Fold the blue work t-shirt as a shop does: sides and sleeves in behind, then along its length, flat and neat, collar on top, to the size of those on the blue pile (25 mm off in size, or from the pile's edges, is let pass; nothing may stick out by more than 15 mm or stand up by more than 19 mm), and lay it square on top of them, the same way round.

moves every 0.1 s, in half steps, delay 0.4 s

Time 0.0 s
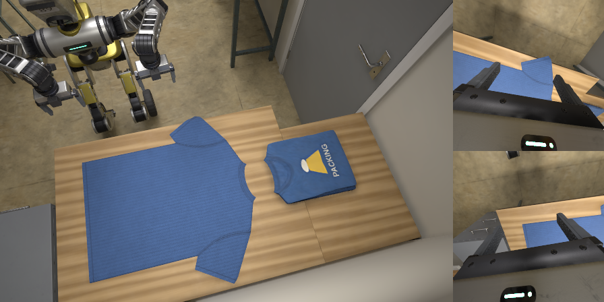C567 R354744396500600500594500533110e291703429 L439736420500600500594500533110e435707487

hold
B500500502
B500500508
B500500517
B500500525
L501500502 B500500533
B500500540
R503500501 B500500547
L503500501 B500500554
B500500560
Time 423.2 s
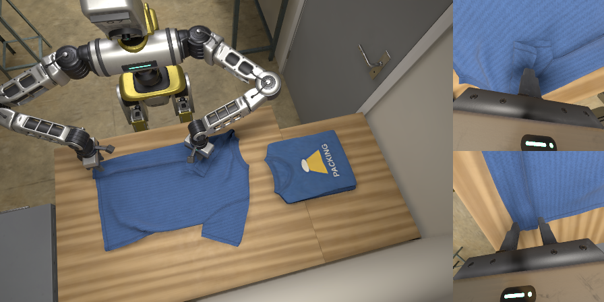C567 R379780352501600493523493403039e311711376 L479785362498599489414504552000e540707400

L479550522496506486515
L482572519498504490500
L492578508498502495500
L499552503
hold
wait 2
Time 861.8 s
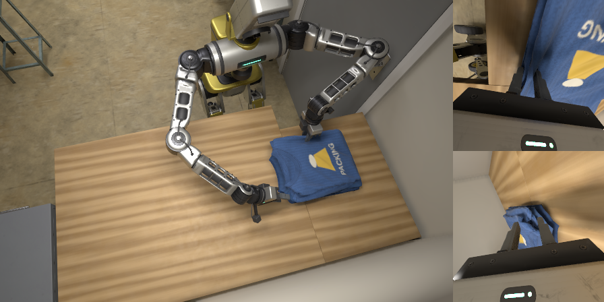C567 R564780319582558506443582496036e463732357 L595790390504599483524483404023e644714445

L497498512504500500503
L497498512504500500500e501492502
L499498512e502492504
L499498507503500501500e497496499
L498498505503500501504
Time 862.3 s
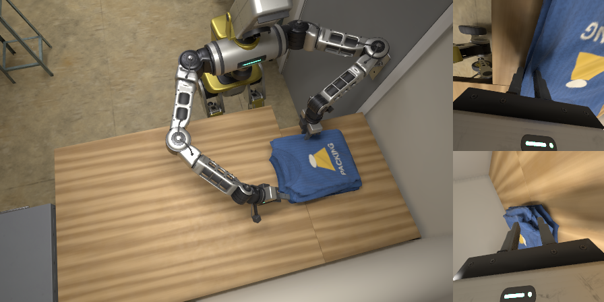C567 R564780319582558506443582496036e463732357 L594790392503599486524486404023e644714445

L498494501504500500500
L500490500504502500506
L501486497503502501500
L502480495503502501507
L502476495503504501500
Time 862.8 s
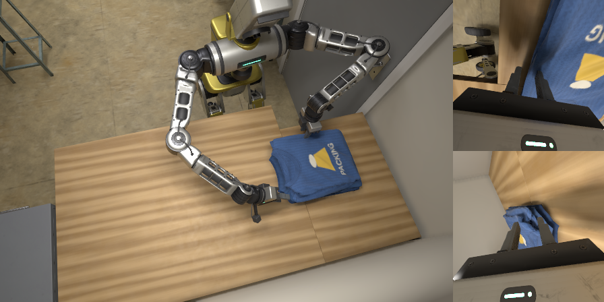C567 R564780319582558506443582496036e463732357 L594790395503599489524489404030e644712445

L501474493503506501508
L505470491502506499500
L504468489502506499509
L503466488503506501500
L503468486503506501500
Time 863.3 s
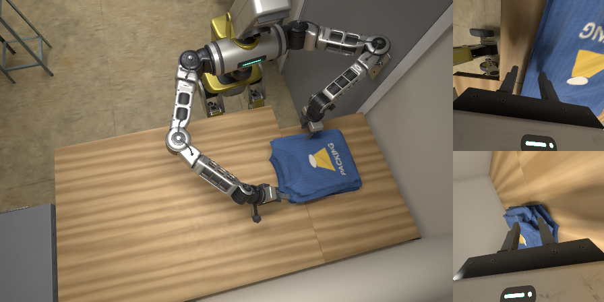C567 R564780319582558506443582496036e463732357 L594784394501600492521492403051e644710446

L502480490
hold
L500498500
hold
R500500500500500500503 L502500499500502500497
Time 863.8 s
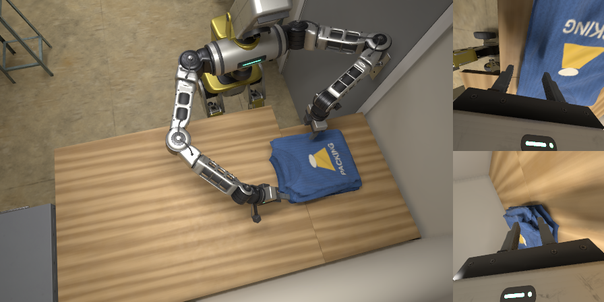C567 R564780319582558506443582496036e463732357 L595776391501600494516494401060e643707445

R498500501 L510498493499508498500
R496500500500500500504 L519496488499514498495
R495498498 L524492485499518498500
R495498498500500500505 L526492484499520498496
R495498498 L529492481498524496500
